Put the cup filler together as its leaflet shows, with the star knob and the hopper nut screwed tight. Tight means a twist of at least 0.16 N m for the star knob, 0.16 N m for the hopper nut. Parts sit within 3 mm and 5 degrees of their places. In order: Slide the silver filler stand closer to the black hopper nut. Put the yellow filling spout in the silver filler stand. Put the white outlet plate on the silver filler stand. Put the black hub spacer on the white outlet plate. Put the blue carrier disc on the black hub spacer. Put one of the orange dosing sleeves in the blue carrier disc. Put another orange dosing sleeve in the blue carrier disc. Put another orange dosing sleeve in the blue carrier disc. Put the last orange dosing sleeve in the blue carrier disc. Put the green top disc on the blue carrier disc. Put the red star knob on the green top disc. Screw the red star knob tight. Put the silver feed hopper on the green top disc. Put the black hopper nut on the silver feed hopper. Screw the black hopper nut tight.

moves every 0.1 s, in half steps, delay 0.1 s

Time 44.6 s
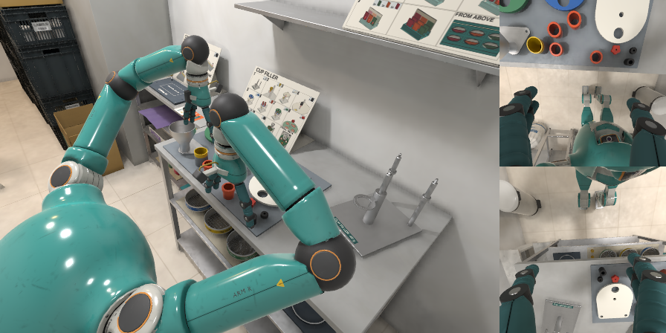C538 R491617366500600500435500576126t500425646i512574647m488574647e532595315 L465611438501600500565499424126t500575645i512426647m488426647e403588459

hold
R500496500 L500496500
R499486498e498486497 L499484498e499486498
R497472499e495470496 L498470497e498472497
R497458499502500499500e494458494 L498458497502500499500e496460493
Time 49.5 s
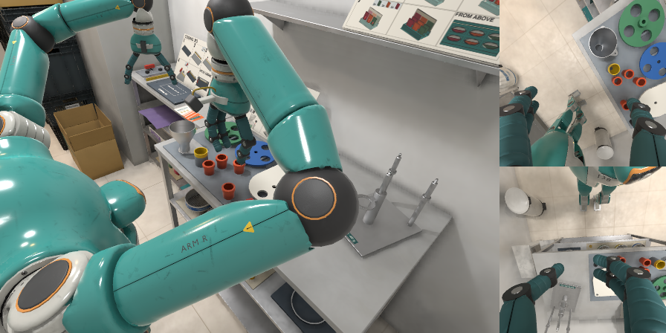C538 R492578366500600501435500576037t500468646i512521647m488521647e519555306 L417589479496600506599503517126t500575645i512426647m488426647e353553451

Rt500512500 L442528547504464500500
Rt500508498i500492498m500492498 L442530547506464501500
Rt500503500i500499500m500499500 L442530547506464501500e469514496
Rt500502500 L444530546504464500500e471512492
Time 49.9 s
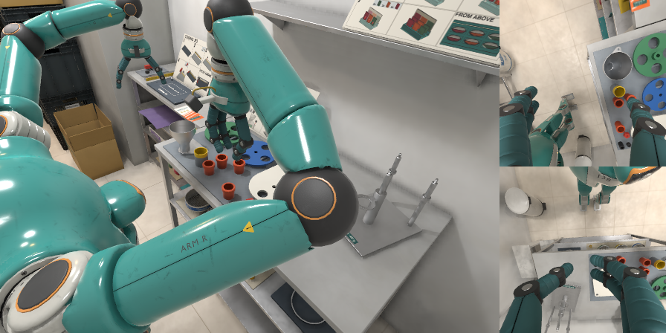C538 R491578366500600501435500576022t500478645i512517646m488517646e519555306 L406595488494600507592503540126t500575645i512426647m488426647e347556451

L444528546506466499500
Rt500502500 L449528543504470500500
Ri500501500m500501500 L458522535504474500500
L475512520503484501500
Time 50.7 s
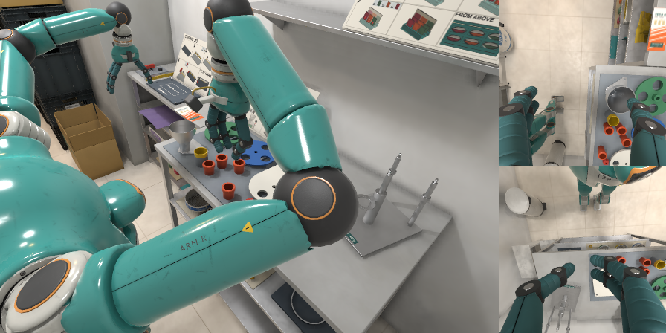C538 R491578366500600501435500576022t500480646i512519647m488519647e519555306 L393602499492599509576500564126t500575645i512426647m488426647e340560450

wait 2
R501502502
R506506506503504498500
R511512510504506495500
R516516514505506492500
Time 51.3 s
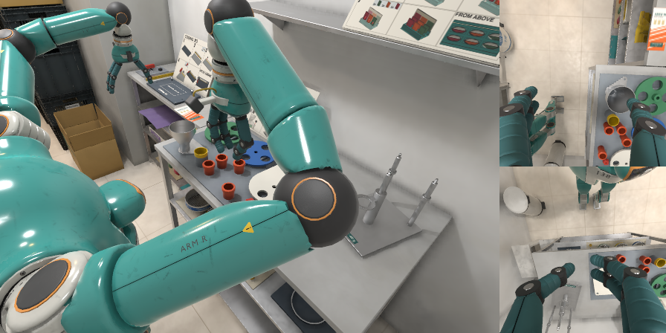C538 R493579367502600502437500577022t500480646i512519647m488519647e519555305 L393602499492599509577500564126t500575645i512426647m488426647e340560450

R519522519506508491500
R523526521508510490500
R527528525511512488500
R532530529513512487500
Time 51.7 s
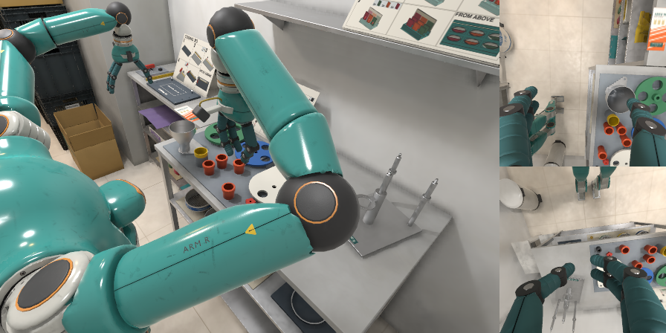C538 R497584371508599507441500581022t500480646i512519647m488519647e520557305 L393602499492599509577500564126t500575645i512426647m488426647e340560450

R538534531514512484500
R541536531516512483500
R544538534519512481500
R545540535520510478500e508516490
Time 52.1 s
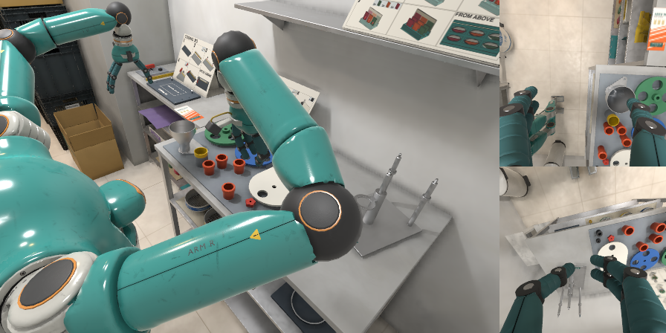C538 R507592379523596517450496586022t500480646i512519647m488519647e522562305 L393602499492599509577500564126t500575645i512426647m488426647e340560450

R548540536523508476500e507514489
R548536536523506476500
R546534537525504475500
R543534539526502474500
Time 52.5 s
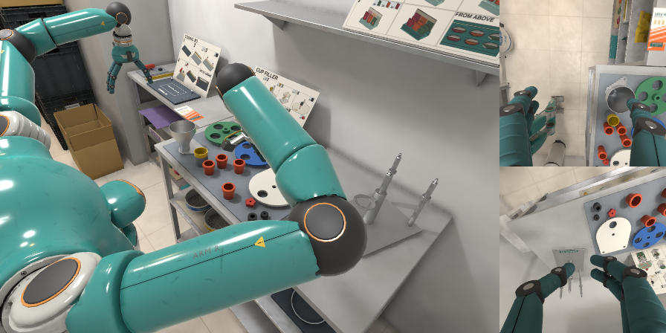C538 R517599387538588529453491588022t500480646i512519647m488519647e523564303 L393602499492599509576500564126t500575645i512426647m488426647e340560450

R538534538526496474500e509524488
R530532538526492474500e508522483
R522528536529488475500e508526483
R512526535529484475500e510528482
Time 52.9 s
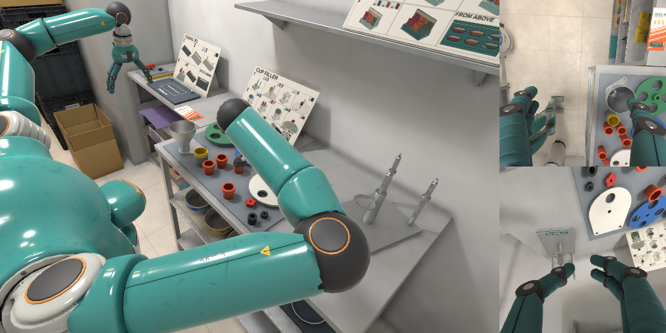C538 R525606395552571547448484584022t500480646i512519647m488519647e525570301 L393602499492599509577500564126t500575645i512426647m488426647e340560450

R502524534529478475500e509528480
R492514536530470477500e507524477
R483508537527460476500e504520469
R474504535525454475500e504514465
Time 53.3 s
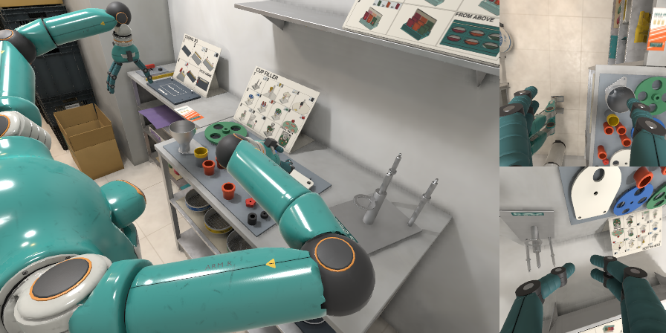C538 R524609404552549570430478568022t500480645i512519647m488519647e527575297 L393602499492599509577500564126t500575645i512426647m488426647e340560450

R470496528522450475500e500504462
R466502517515448474500e501502460
R461506505509446473500e500500458
R455514492505444474500e496498460
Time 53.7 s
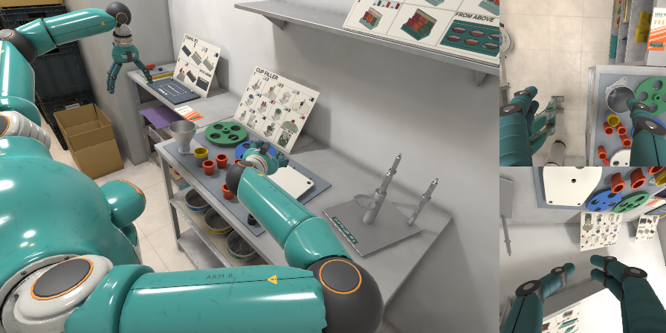C538 R517609409529530591407487534022t500480645i512519647m488519647e527577289 L393602499492599509577501564126t500575645i512426647m488426647e340560450

R448524481502444473500e495498458
R443532472499444475500e496498463
R438536468495442480500e497498472
R437534471493444485500e498498485
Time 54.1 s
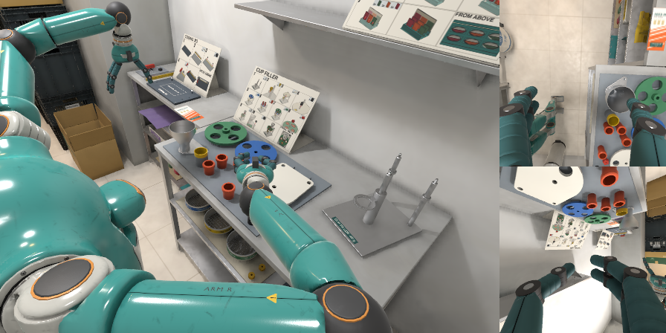C538 R502616404491529595401508488022t500480645i512519647m488519647e526577280 L393602499492599509577501564126t500575645i512426647m488426647e340560450

R436526476492446491500
R437520482487448494500e501498513
R446518489482452497500e502498527
R459518490475458497500e504498533
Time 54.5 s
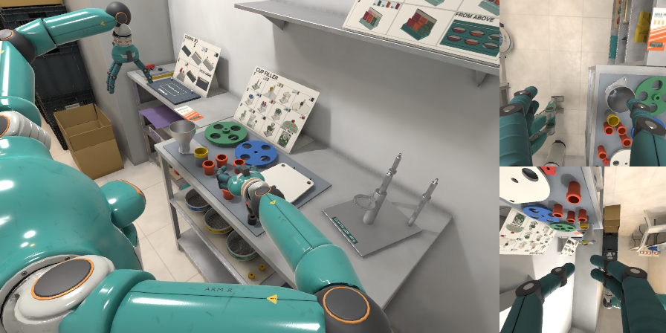C538 R489621400458538582413510451022t500480645i512519647m488519647e527576282 L393602499492599509576500564126t500575645i512426647m488426647e340560450

R469522488469464496500e503498538
R484530486464472492500e504500540
R499530484463478485500e501496539
R513534480461484482500e502498537
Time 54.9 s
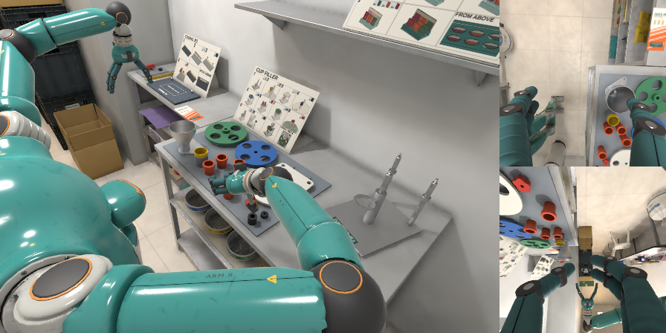C538 R484627397445556562426501433022t500480645i512519647m488519647e527576288 L393602499492599509577500564126t500575645i512426647m488426647e340560450

R525530480460490480500e499496536
R535530481460496478500e498498534
R545524482461502475500e497496533
R551520483463506474500e498496532
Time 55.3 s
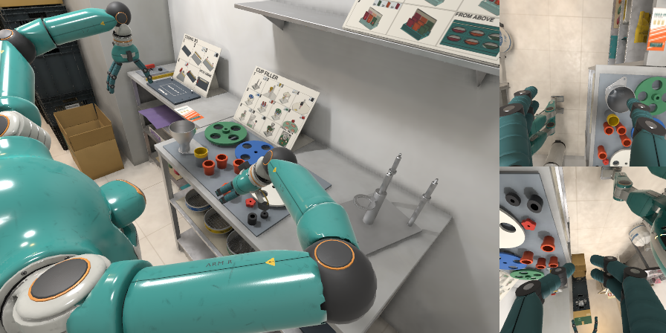C538 R491634392453579539429492430022t500480645i512519647m488519647e527576295 L393602499492599509576500564126t500575645i512426647m488426647e339560450

R552516485467510473500e497496530
R553508486470512474500e497496525
R552502485473514475500e496496524
R550502486475516475500e498498523
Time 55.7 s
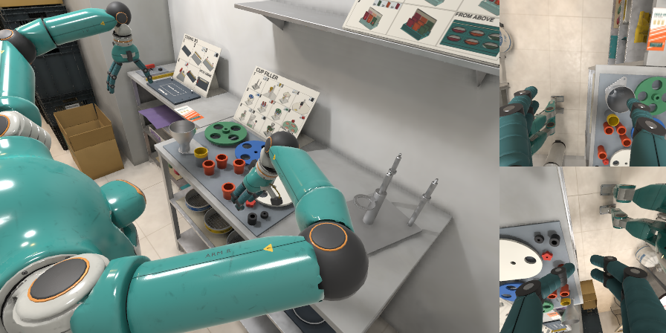C538 R504637387474595518420490440022t500480645i512519647m488519647e526575302 L393602499492599509576500564126t500575645i512426647m488426647e340560450

R546498488479516478500e497498521
R543496490480516479500e495498519
R539492490484514482500e496498517
R531492493488512484500e497498514
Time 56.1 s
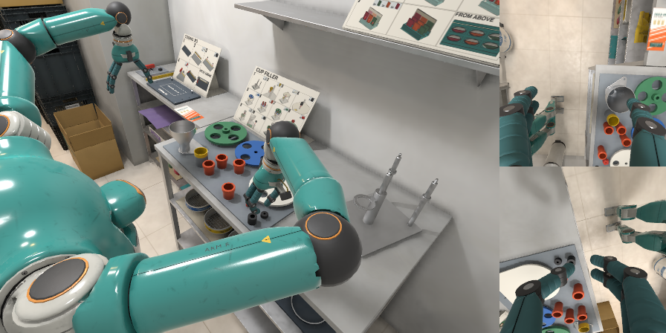C538 R514636385490599506413495451022t500480645i512519647m488519647e526575306 L393602499492599509577500564126t500575645i512426647m488426647e340560450

R526494493491510485500e497498511
R520492495493508488500e498498508
R514496496493508493500e500500507
R508498497e499500506
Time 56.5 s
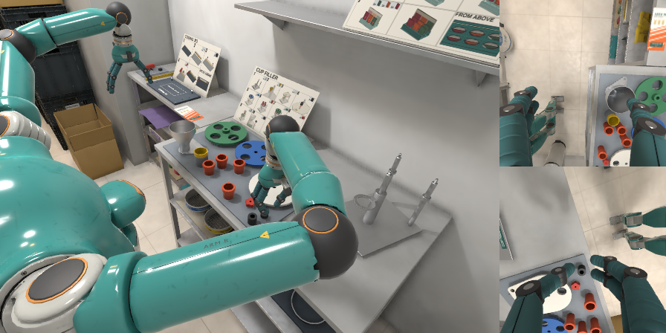C538 R519635383499600501409499458022t500480645i512519647m488519647e525575308 L393602499492599509577501564126t500575645i512426647m488426647e340560450

R503500498499502498500
R502498499
hold
hold
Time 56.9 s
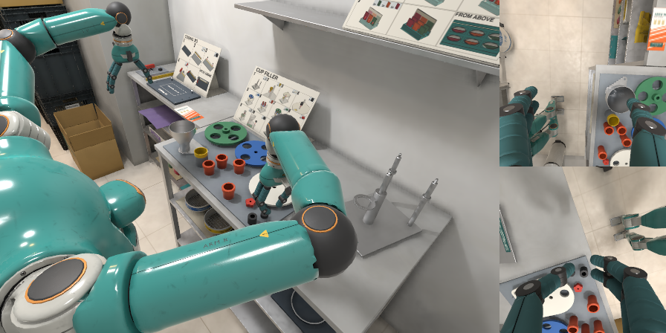C538 R520635383500600500409500459022t500480645i512519647m488519647e525574308 L393602499492599509577501564126t500575645i512426647m488426647e340560450

hold
B504499500
B512495500
B523490500
L509502504500500500500 B534486500
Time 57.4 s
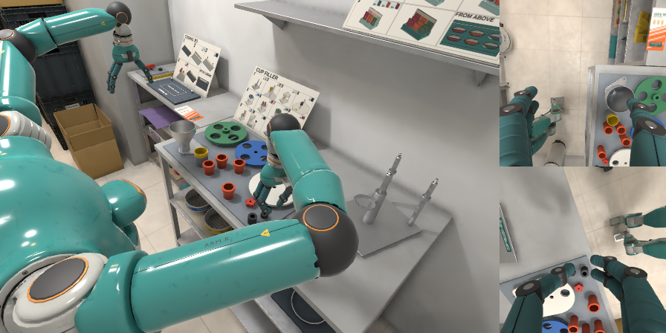C538 R522634384500600500409500459022t500480645i512519647m488519647e530574310 L395602500493599509576500564126t500575645i512426647m488426647e344560452

B544482500
B552479500
B557477500
B559476499
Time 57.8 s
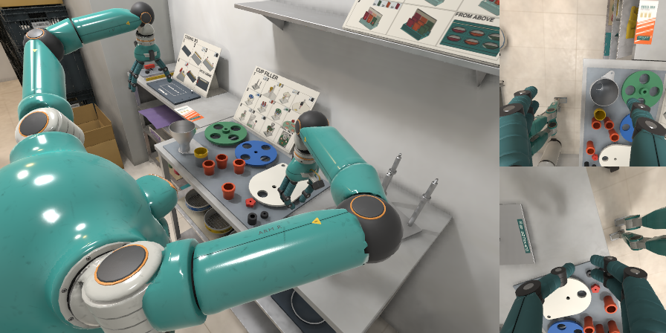C538 R543635391500600500409500459022t500480645i512519647m488519647e552574317 L416602507493599509576500564126t500575645i512426647m488426647e366560459

B560475499
B559476500
B556477500
B551479500
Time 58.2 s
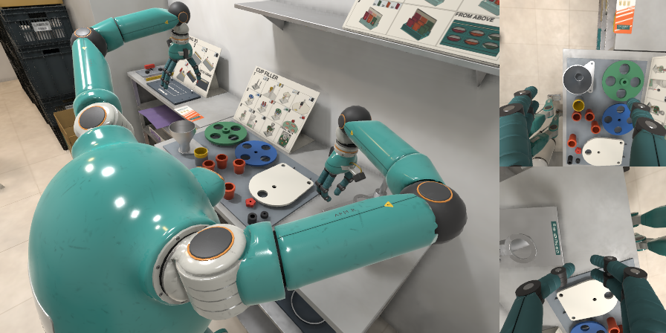C538 R570635399500600500409500459022t500480645i512519647m488519647e578574326 L444602516492599509577500564126t500575645i512426647m488426647e393560468

B544482500
B535486500
B524490500
B513495500
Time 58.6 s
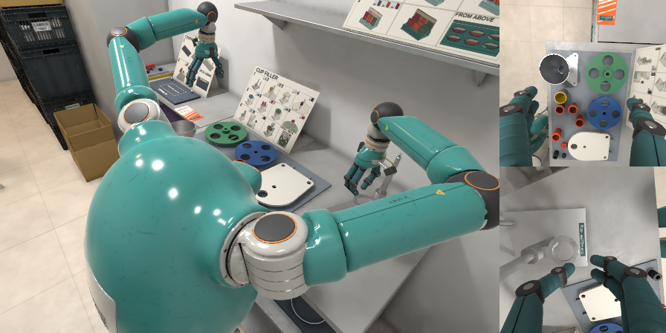C538 R589635406499600500409499459022t500480645i512519647m488519647e595574331 L463602522492599509577500564126t500575645i512426647m488426647e409560473

hold
hold
hold
hold
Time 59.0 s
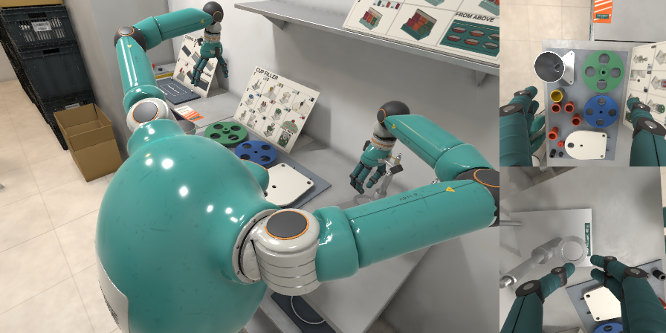C538 R590634406500600500409500459022t500480645i512519647m488519647e596574331 L463602523493599509577500564126t500575645i512426647m488426647e410560473

hold
hold
hold
hold
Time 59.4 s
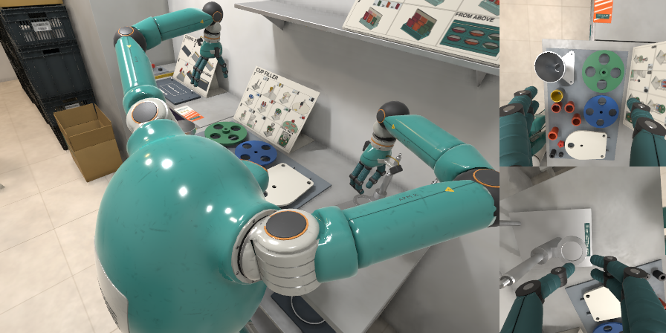C538 R590635406500600500409500459022t500480645i512519647m488519647e596574331 L464602523492599509577500564126t500575645i512426647m488426647e410560473

E493502
E472508
E439516
E405524
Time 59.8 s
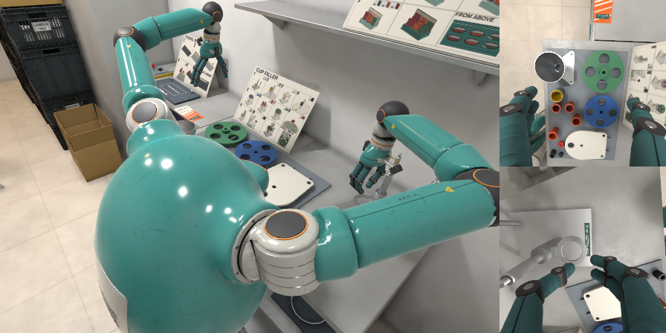C538 R590635406500600500409500459022t500480645i512519647m488519647e596574331 L464602523492599509577500564126t500575645i512426647m488426647e410560473

E382530
E374532
E384530
E410523
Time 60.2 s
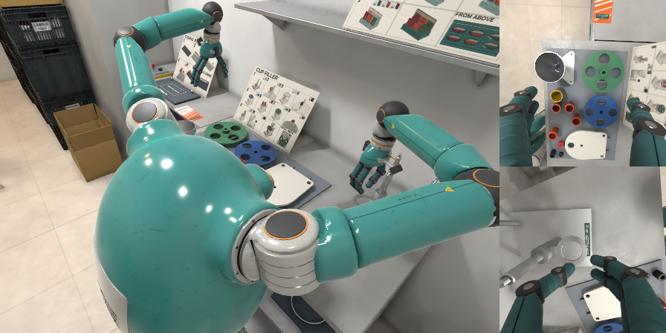C538 R590635406500600500409500459022t500480645i512519647m488519647e596574331 L464602523492599509577500564126t500575645i512426647m488426647e410560473

E445514
hold
hold
hold
